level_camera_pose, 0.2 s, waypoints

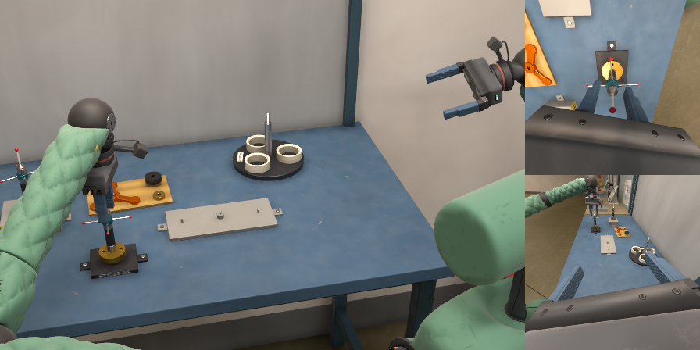R 384 722 1438, -96 28 -9, -16 -26 95, 110. L -335 861 1210, 0 100 0, -4 0 -100, 42. Camera 1863, -1 54 84, 100 1 0
R596681609404528491484474595110 L416715552500600500496500400042

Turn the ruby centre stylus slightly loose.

R596680610404528491484474595110 L416716553500600500496500400042
